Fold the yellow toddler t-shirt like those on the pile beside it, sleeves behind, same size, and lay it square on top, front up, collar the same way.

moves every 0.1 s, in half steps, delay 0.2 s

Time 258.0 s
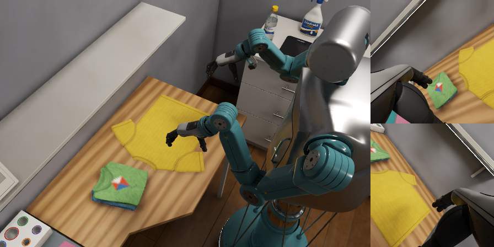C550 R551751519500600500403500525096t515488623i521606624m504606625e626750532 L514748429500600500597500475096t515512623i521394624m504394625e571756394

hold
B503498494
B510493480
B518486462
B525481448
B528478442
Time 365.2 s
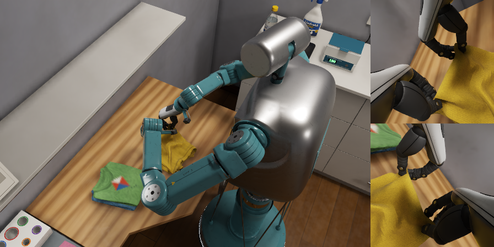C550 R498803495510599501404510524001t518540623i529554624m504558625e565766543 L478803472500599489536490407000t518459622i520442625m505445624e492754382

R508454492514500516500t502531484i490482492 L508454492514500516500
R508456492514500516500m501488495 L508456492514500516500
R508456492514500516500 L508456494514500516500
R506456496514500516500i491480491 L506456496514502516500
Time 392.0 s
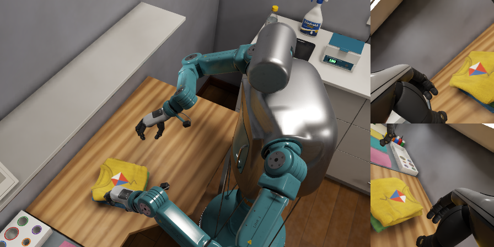C550 R478779461483598492403482483034t515520625i521569625m504570626e523755540 L459778389484598509588518456031t515478624i521432625m504430625e545748331

R466526502494512496500t500501500i500499500m500499500 L466526514498492498500t500496500m500503500
R466528502494514496500t500509499i500496499m500498500 L466528514498492498500t500498499i500503499m500501500
R464532502494514496500t499497501i500504501m500502501 L466528516498492498500t501490497i499508498m500503499
R464534500494514498500 L466532516498492498500t500499500i500501500m500501500
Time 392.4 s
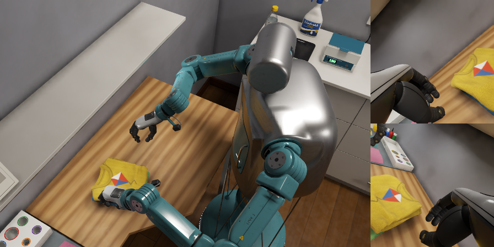C550 R471784462485598490402484493019t516530623i521562624m504565624e523757538 L452783392485599507590517460018t515470624i521438625m504437625e539751337

R464536502494514498500 L464536516498494498500t500494498i500503499m500502499
R464538502494512496500 L464536514500494498500t500490497i500505498m500504499
R464540502494512496500 L466536514500492498500t499503501i500497501m500500501
R466542502494512496500e498506484 L468538514498492500500i500494502
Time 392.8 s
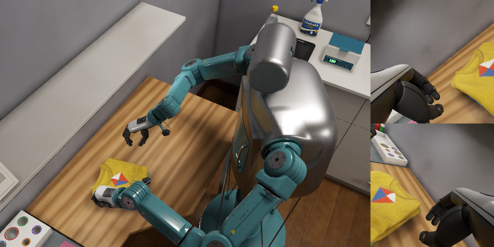C550 R464791462487598487401487504024t515527624i521566625m504566625e523759534 L445790395487599506593514465009t516465623i521442624m504439625e534754344

R468542502494512496500 L470540514498494500500
R470538500496512498500 L470538514498494498500t500503501
R472538500496512498500 L472538512498494498500
R474536500496510498500 L474534512500494498500
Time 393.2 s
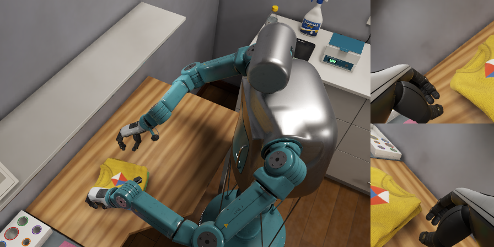C550 R456799462489598484401491513024t515527624i521566625m504566625e523761531 L438798398488599504594513469013t515467624i521439625m504439625e529756352

R474534502496508498500 L476532510500494500500
R478528502496508498500 L478528510498494500500
R482524502496508498500 L482524506
R490514500 L490514504500498500500
